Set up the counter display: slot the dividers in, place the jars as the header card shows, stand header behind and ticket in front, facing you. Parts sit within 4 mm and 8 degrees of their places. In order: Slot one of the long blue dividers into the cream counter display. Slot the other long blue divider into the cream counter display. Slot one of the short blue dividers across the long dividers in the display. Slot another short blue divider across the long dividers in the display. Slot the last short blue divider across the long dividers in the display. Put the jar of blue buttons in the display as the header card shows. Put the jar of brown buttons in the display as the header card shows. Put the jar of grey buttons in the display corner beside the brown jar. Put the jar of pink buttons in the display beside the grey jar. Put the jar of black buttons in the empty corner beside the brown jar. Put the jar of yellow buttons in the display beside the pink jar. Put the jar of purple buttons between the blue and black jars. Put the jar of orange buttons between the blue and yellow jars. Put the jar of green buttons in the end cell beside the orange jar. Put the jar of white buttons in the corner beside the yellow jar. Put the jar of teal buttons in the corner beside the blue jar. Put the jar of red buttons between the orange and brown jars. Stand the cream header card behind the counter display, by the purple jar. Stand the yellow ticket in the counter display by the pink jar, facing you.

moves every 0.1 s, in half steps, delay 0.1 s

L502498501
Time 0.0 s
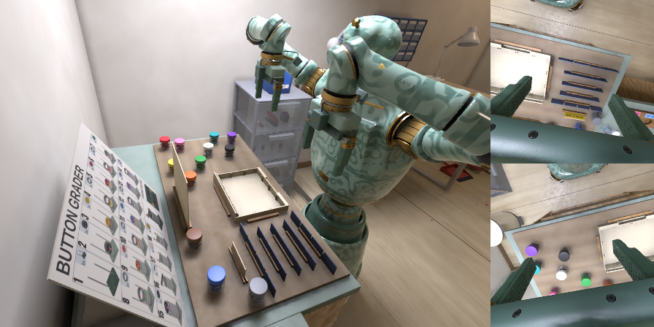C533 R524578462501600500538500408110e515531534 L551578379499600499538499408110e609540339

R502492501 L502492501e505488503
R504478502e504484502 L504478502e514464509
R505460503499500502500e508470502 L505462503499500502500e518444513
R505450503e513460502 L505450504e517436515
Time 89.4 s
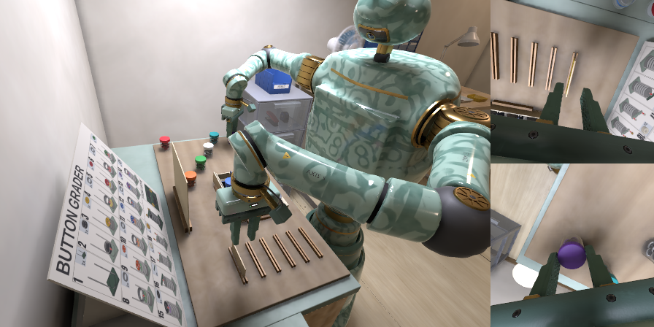C533 R497626492501600500463501407037e531557555 L509608342500600499408499461026e575557313

hold
R500500500500500500497
hold
hold
R503476499
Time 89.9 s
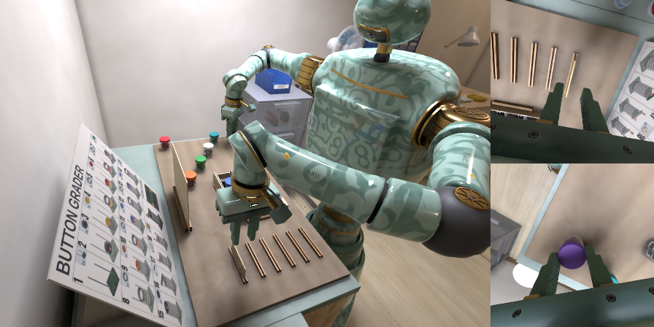C533 R497626492501600500463501407037e531557554 L509608342500600499408499461026e575557313

R503450495
R503428481
R505418462
R507430439
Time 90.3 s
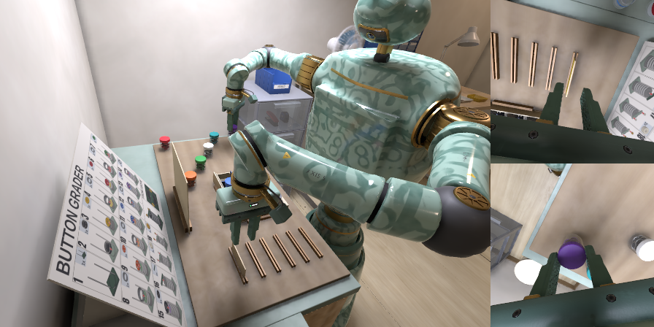C533 R497612488501600500463500407037e528556553 L509608342500600499408499461026e575557313

R509450418
R511470405e410460434
R511486401e412456421
R510496398e416460408
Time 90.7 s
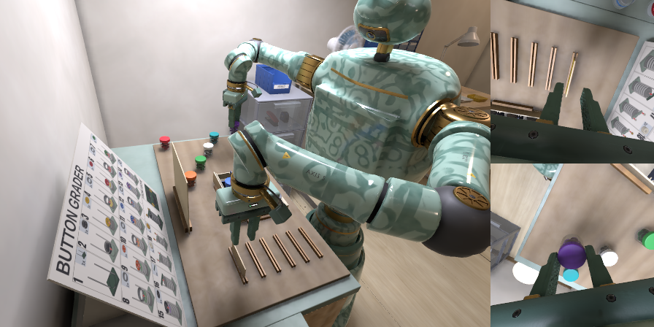C533 R499605468501600501463501407037e510548540 L509608342500600498408499461026e575557313

R511500396
R511500396
R511500396
R511500396
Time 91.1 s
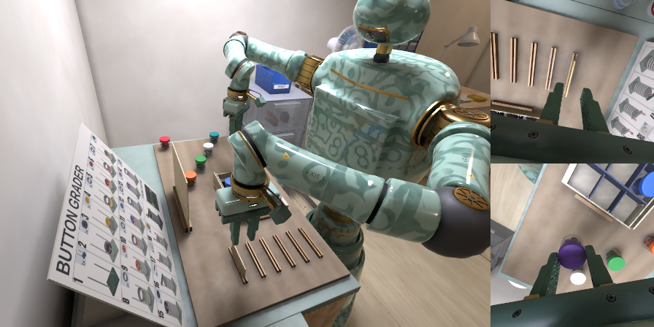C533 R501605446501600501463501407037e495542518 L509608342500600498408499461026e575557313

R511500396
R509500395
R509500395
R511500396
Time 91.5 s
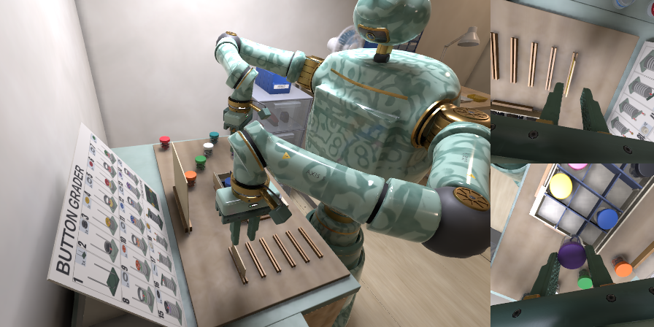C533 R503605424501600501463501407037e488541494 L509608342500600498408499461026e575557313

R510504398
R510518402500500500500
R507532412
R505544440
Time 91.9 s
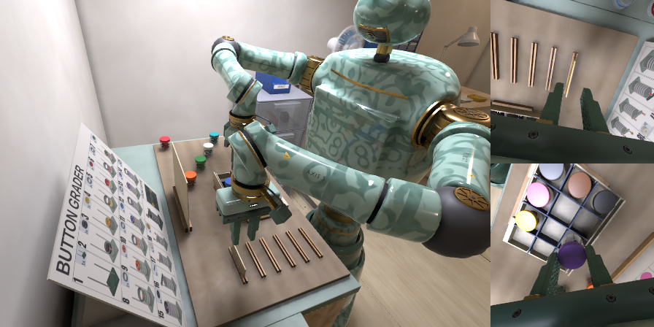C533 R505608403501600502463502407037e488543472 L509608342500600499408499461026e575557313

R501546471
R500530491
hold
hold
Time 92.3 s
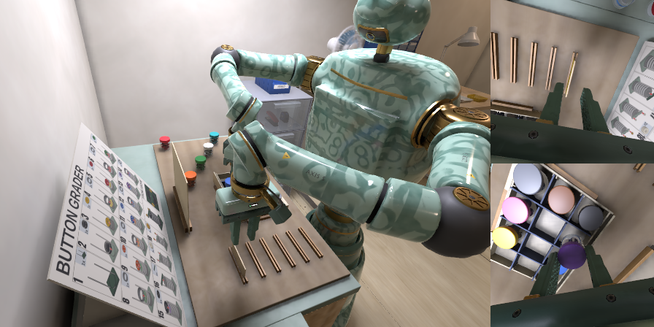C533 R505615399501600501463501407037e488547468 L509608342500600499408499461026e575557313

R500500500
R500504500
R500518500
R502534501
R501540503
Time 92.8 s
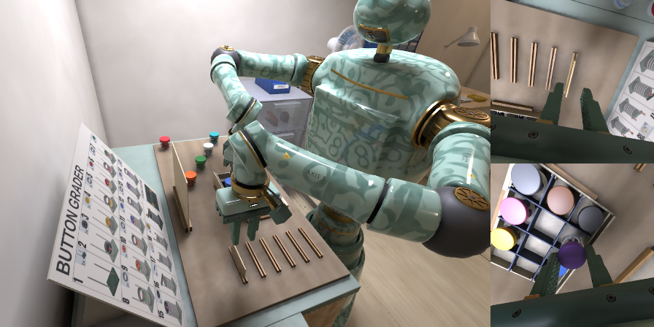C533 R505618399501600501463501407037e488550468 L509608342500600499408499461026e575557313

R501538503
R500526500
R500516500
R502506501
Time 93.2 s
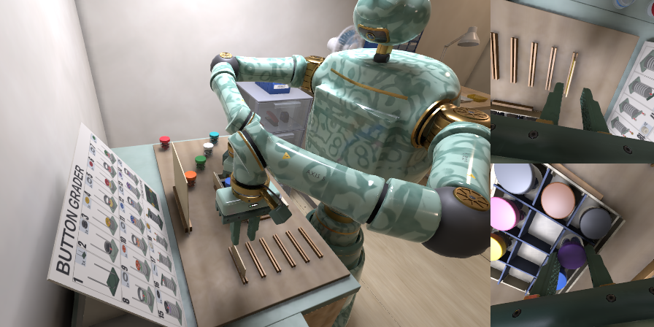C533 R505625399501600501463501407037e488553467 L509608342500600499408499461026e575557313

R502502501500500500508
hold
hold
hold
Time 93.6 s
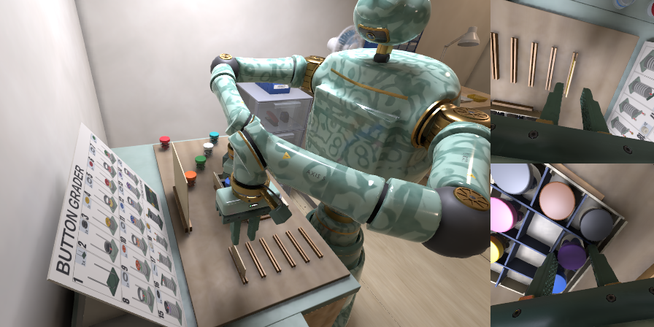C533 R505626399501600501463501407045e488554467 L509608342500600499408499461026e575557313

R494482504501500503500
R482466509501496507500
R455468523503492512500
R428478538507490517507
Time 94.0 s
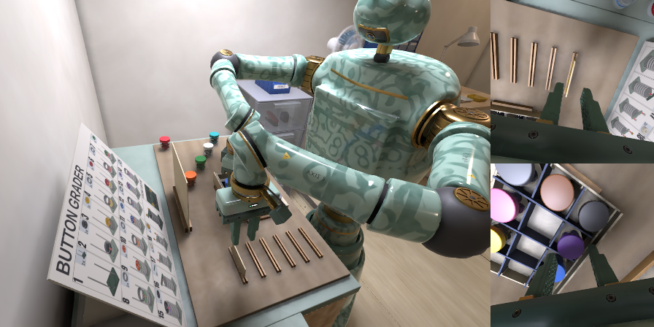C533 R501621401496600502465500406045e488549470 L509608342500600499408499461026e575557313

R409488545508488520500
R405494545507488521511
R405496545506488521500
R407496544505488522500
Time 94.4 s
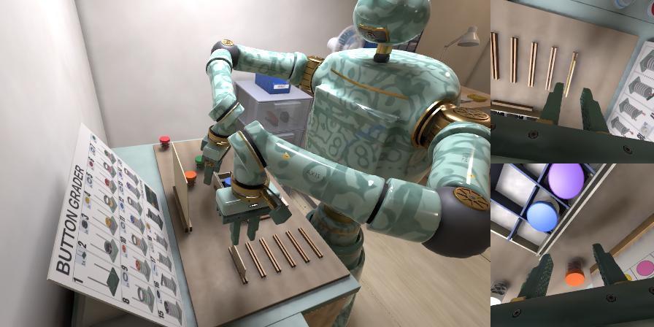C533 R480619411481598506474501403058e487543477 L509608342500600499408499461026e575557313

R423498538505490518500
R445498526505492513500
R471498515503496508500
R491498505
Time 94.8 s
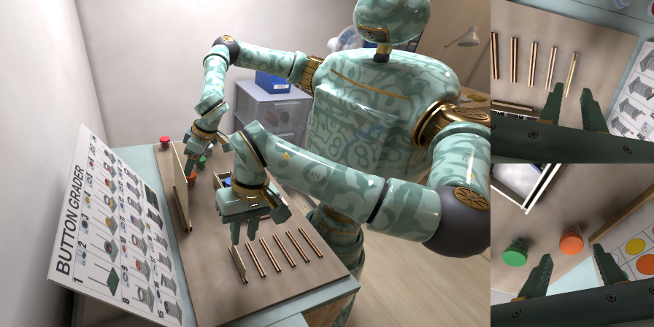C533 R467619417471595507480501402058e487542482 L509608342500600499408499461026e575557313

R500498500499500502500
hold
R503500499
R501512498
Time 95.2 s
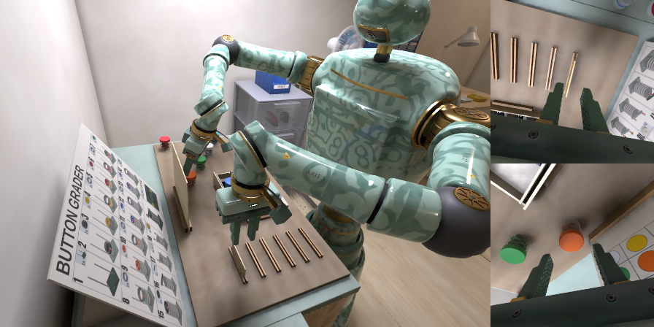C533 R467619417470595507480501402058e487542482 L509608342500600499408499461026e575557313

R501524498
R500526500
R502522501498500499491
R502518501
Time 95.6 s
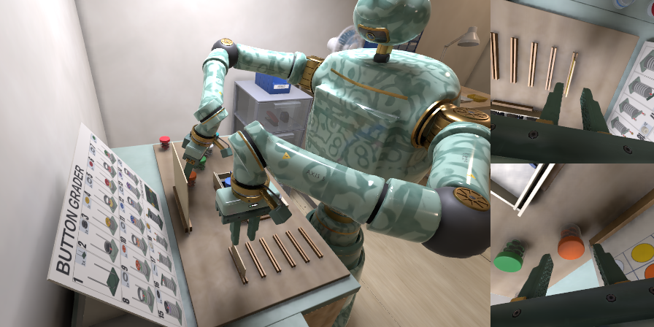C533 R467624417471595507480500402049e487545481 L509608342500600499408499461026e575557313

R502512501
R500506500
hold
hold
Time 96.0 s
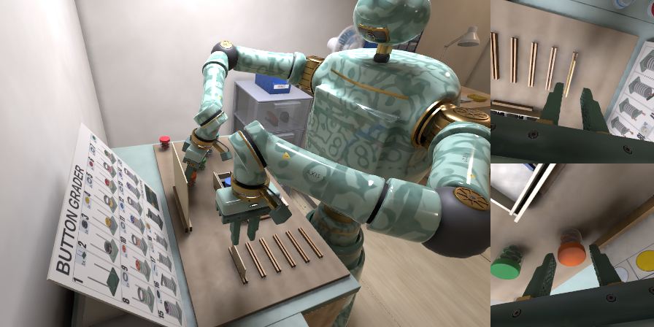C533 R467626417471595506480500402049e487546481 L509608342500600499408499461026e575557313

R502498501500500500486
hold
hold
hold
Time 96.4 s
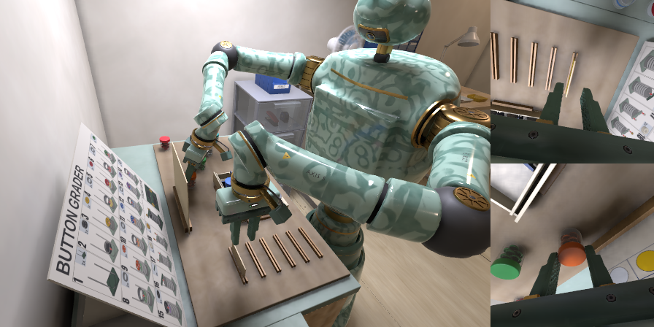C533 R467626417471595506480500402037e487546481 L509608342500600499408499461026e575557313

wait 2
R502476501500502500500
R504452502
R517430502500504500500
R536422500500508500500
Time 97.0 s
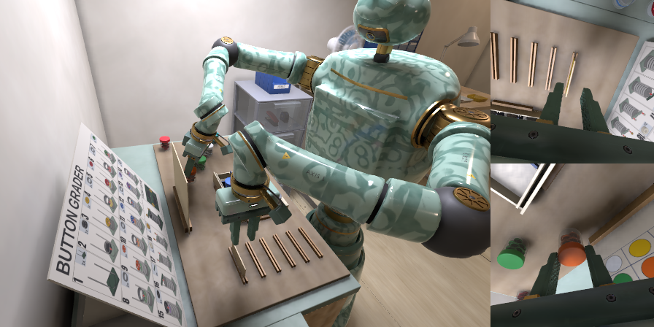C533 R469617417471595507478500402037e488541482 L509608342500600499408499461026e575557313

R558428499502508501500
R576446499502508501500
R589466499500508500500
R595484497501508498500e503494481
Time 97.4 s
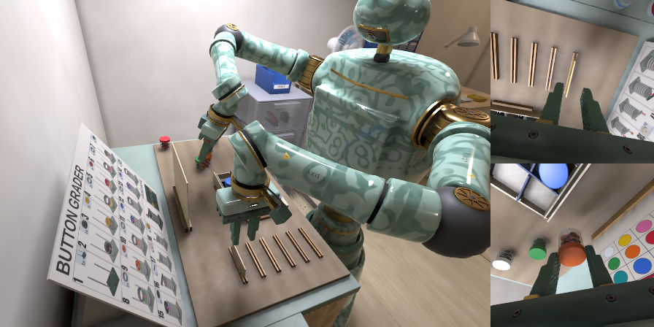C533 R484605417471595508472500404037e489532481 L509608342500600499408499461026e575557313

R597496496501508498500e501500470
R599506497501508498500
R592520498500508500500
R580534499500508500500
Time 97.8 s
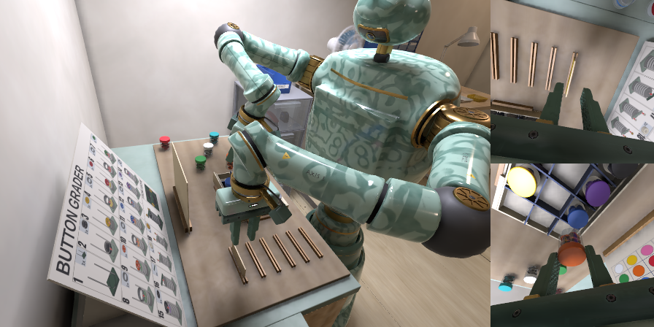C533 R504606416471595510467500406037e490533473 L509608342500600499408499461026e575557313

R554544499501508498500
R527544500
R509526500
hold
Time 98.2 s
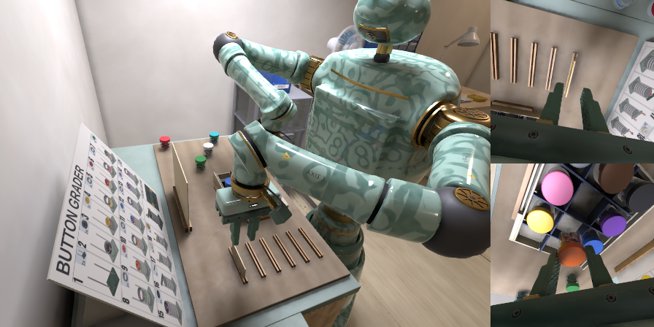C533 R512614416472595512463501407037e490538467 L509608342500600499408499461026e575557313

R502500501
hold
R500502500
R500518500498500499500
R500534500
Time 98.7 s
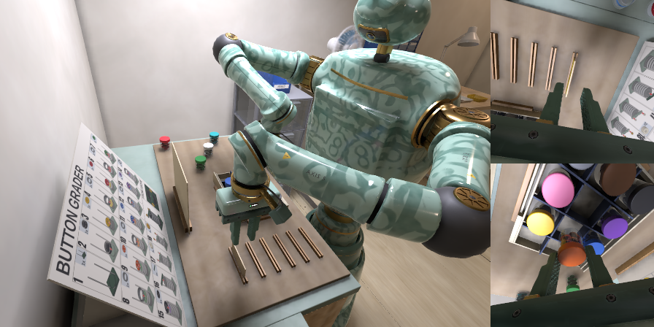C533 R512615415473595511463501407037e490540467 L509608342500600499408499461026e575557313

R499540502
R502538501
R502526501
R502514501
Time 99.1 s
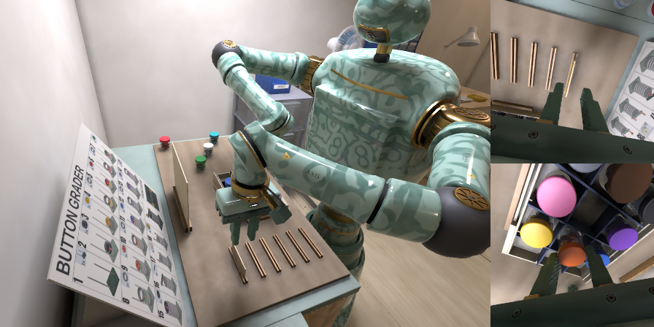C533 R512624416473596511463500407037e489545466 L509608342500600499408499461026e575557313

R500506500
R500502500500502500508
hold
hold
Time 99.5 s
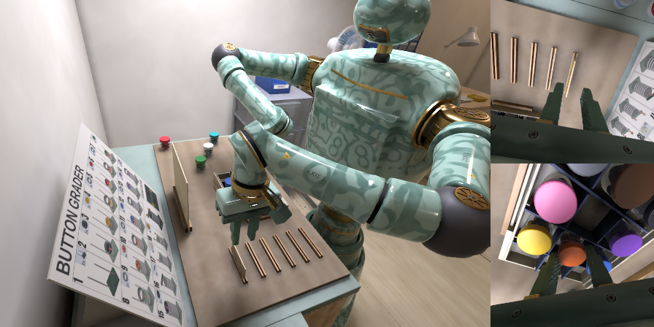C533 R512625416473596511463500407045e489545466 L509608342500600499408499461026e575557313

hold
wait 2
R501480503
R497462505499500497500
R476468517498500495500
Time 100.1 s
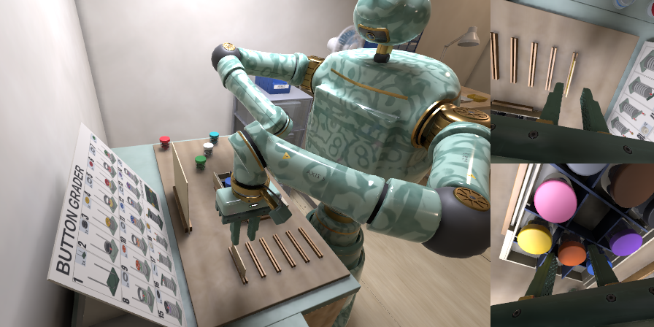C533 R511622416473596511463500407045e489543468 L509608342500600499408499461026e575557313

R451484532496498489507
R432492544494500486500e489508604
R422496551493500483507
R418500554494500484500
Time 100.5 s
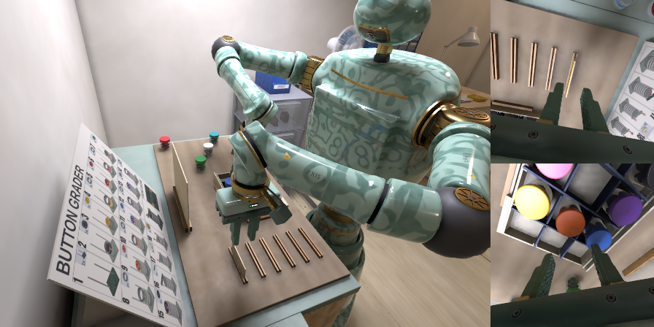C533 R500619423482598508463500407058e487543488 L509608342500600499408499461026e575557313

R416500554494500484500
R416498554493500483500
R419498552494500486500
R432498543495500488500
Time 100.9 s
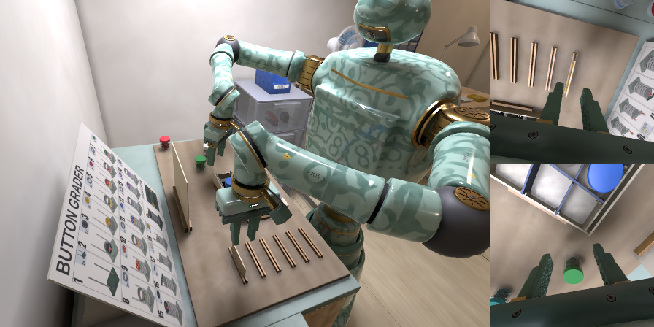C533 R481619435495600503463500407058e490545505 L509608342500600499408499461026e575557313

R451498532495500491500
R474500516
R491500505
hold
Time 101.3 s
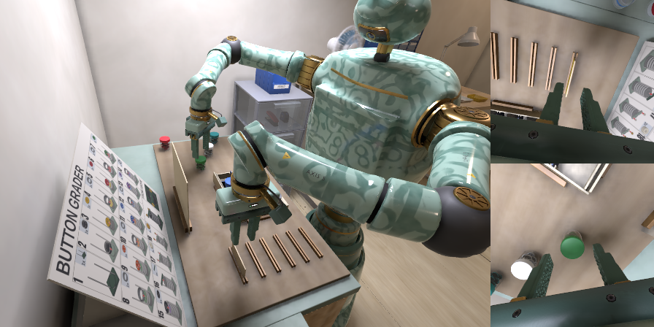C533 R472619441500600500463500407058e491546509 L509608342500600499408499461026e575557313

R502498501
R502500501500500500500
R500512500
R500526500
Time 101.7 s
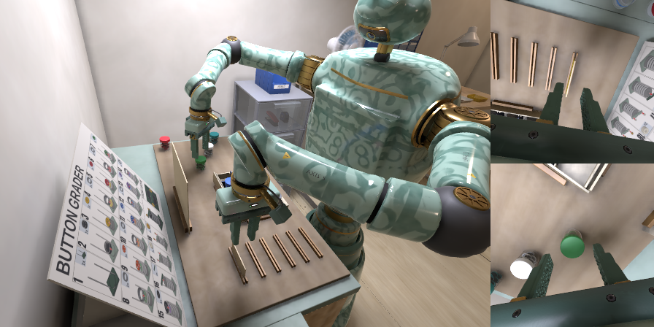C533 R472620441500600500463500407058e491547509 L509608342500600499408499461026e575557313

R502528501
R502524501500500500491
R500518500
R502512501
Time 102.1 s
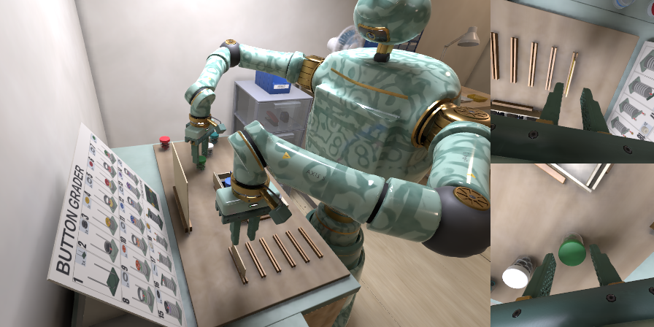C533 R472626441500600500463500407049e490549508 L509608342500600499408499461026e575557313

hold
hold
hold
R501500498500500500486
hold
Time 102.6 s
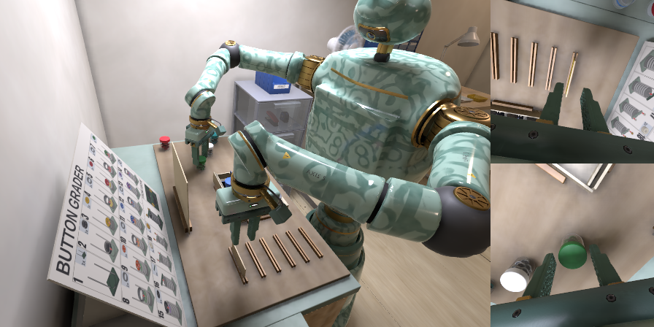C533 R472627441500600500463500407047e490550508 L509608342500600499408499461026e575557313

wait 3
R502498501500500500497
hold
hold
R503476499
R511454496
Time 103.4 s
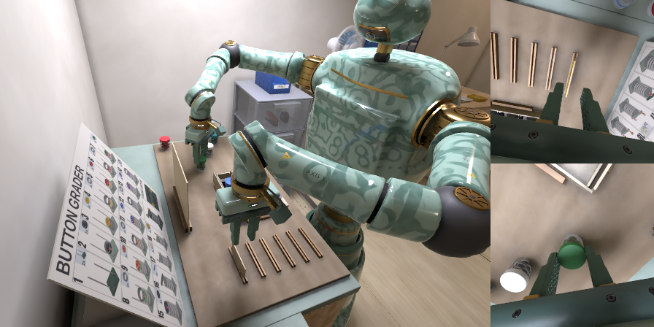C533 R472627441500600500463500407037e490550508 L509608342500600499408499461026e575557313

R537448487
R564456478
R582470469
R591484464
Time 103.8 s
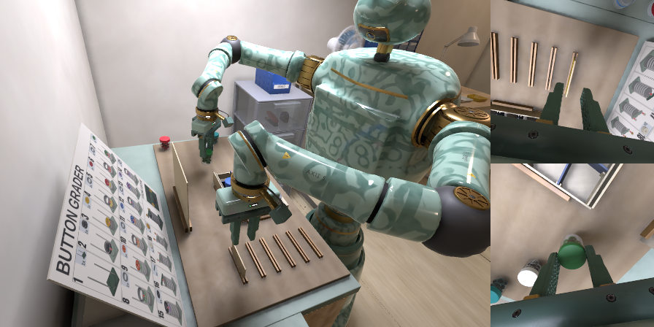C533 R482616437500600500463500407037e490544507 L509608342500600499408499461026e575557313

R594494463
R591500464
R577502471
R557500479
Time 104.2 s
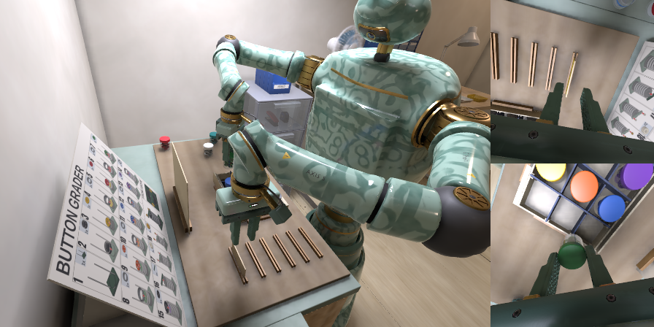C533 R499615430500600500463500407037e489544500 L509608342500600499408499461026e575557313

R532498489
hold
R502500501
hold
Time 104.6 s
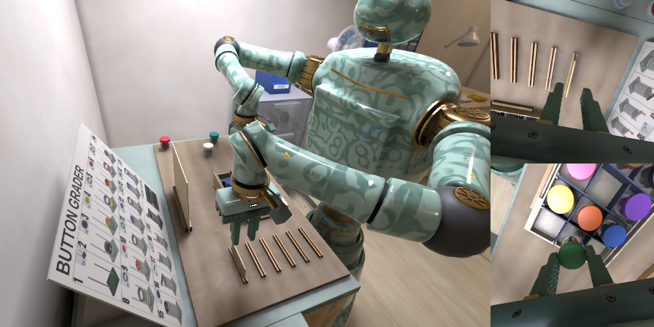C533 R507615427500600500463500407037e488545496 L509608342500600499408499461026e575557313

R502504501
R500520500
R499536502
R499540502
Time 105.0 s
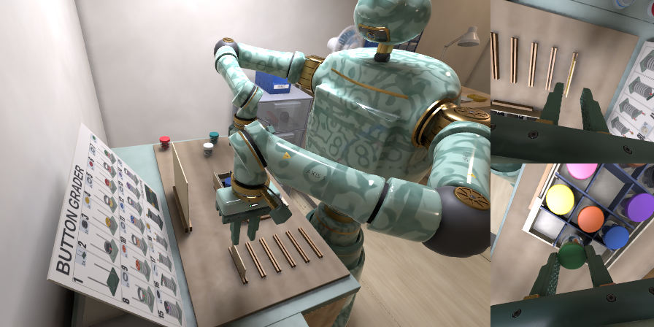C533 R507619427501600500463500407037e488547495 L509608342500600499408499461026e575557313

R500536500
R502526501
R502516501
R500508500
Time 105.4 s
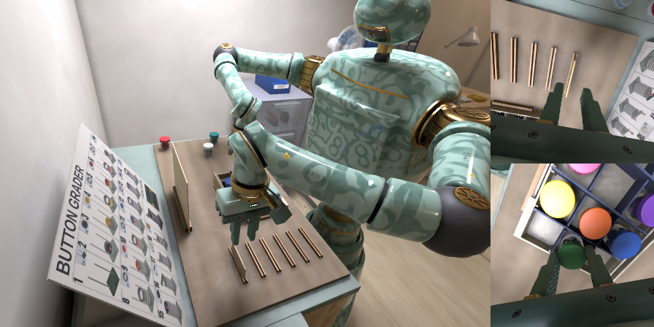C533 R507625427501600500463500407037e487551495 L509608342500600499408499461026e575557313

R500502500500500500508
hold
hold
hold
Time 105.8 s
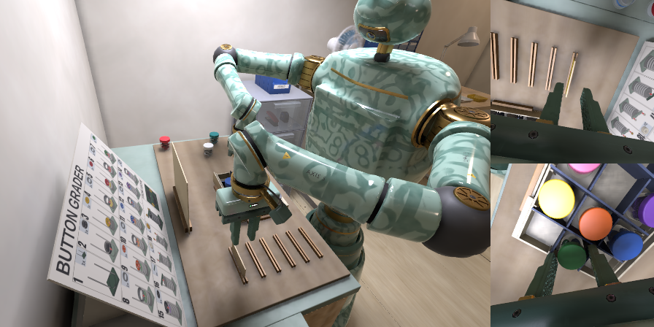C533 R507626427501600500463500407045e487551494 L509608342500600499408499461026e575557313

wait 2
R502480501
R497462505
R481466524
R463482549500500500506
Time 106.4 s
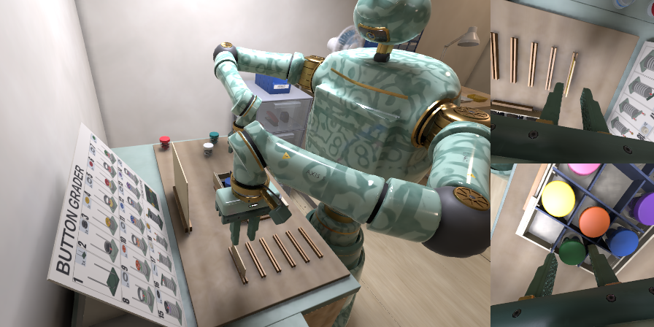C533 R506621428501600500463500407045e488548498 L509608342500600499408499461026e575557313

R445492567
R438496577500500500511
R434496581
R434498581
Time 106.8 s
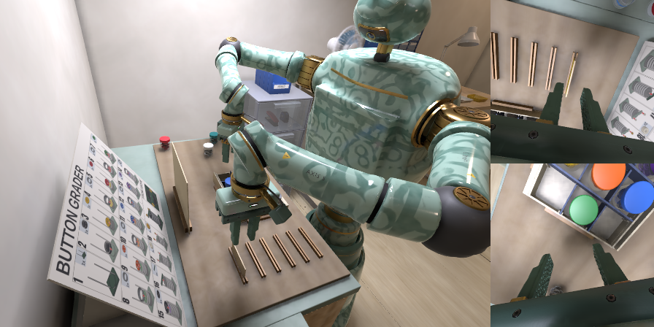C533 R494619443501600500463500407058e494547516 L509608342500600499408499461026e575557313

R434500581
R435500579
R445500567
R461498548
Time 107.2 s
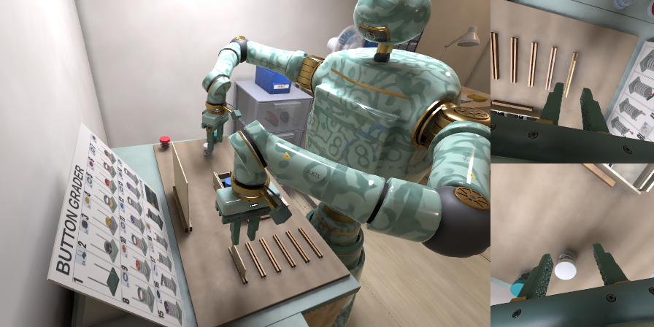C533 R480619460501600500463500407058e501548529 L509608342500600499408499461026e575557313

R479498525
hold
hold
R500500500
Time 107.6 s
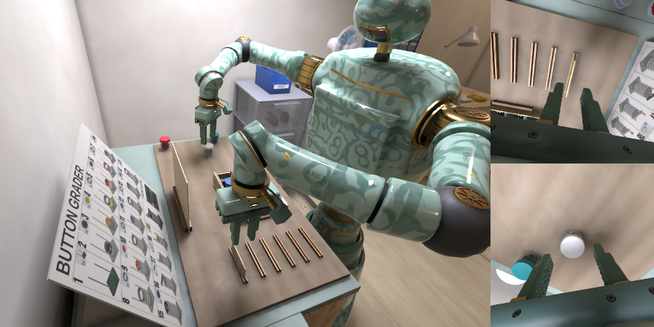C533 R476619465501600500463500407058e502548531 L509608342500600499408499461026e575557313

R500502500
R502512501
R503524499
R503528499
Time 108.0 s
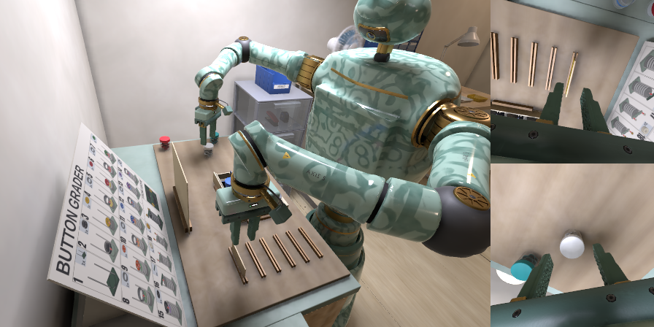C533 R476621465501600500463501407058e502549530 L509608342500600499408499461026e575557313

R501524498500500500491
R500518500
R502510501
R502504501
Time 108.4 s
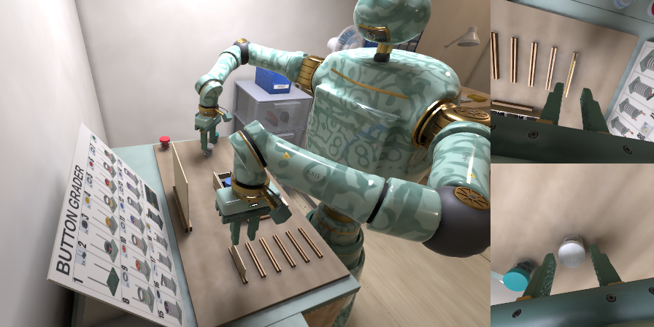C533 R476626465501600500463501407049e501550530 L509608342500600499408499461026e575557313

hold
hold
R500500500500500500486
hold
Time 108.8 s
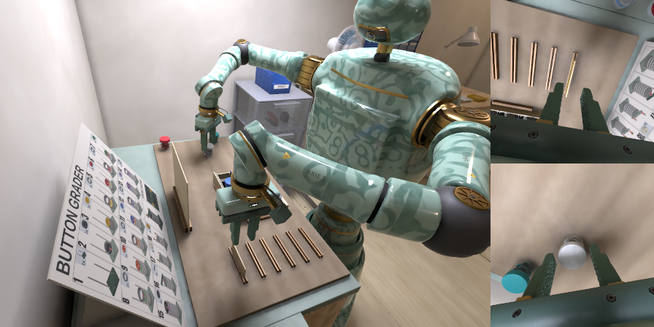C533 R476626465501600500463501407043e501551530 L509608342500600499408499461026e575557313

hold
hold
R502500501500500500497
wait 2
R503474499
R506450496
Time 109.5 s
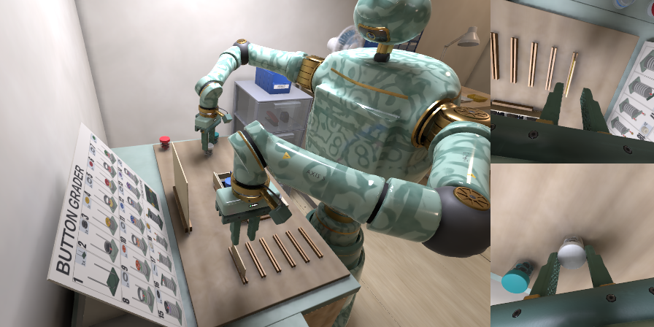C533 R476625465501600500463501407037e501550530 L509608342500600499408499461026e575557313

R520434487
R535432475e498470495
R556452458e489472481
R573480447
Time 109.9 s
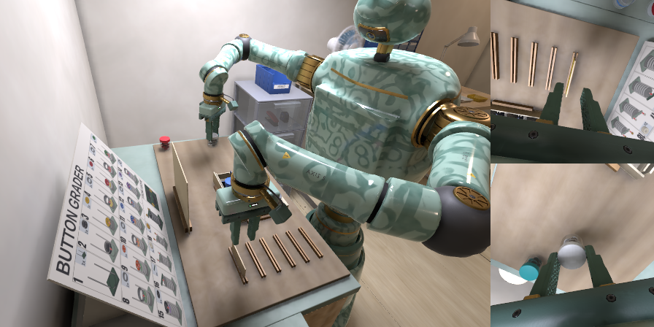C533 R483612459500600500463500407037e501544529 L509608342500600499408499461026e575557313

R581494439
R582498437
R584500437
R584500437
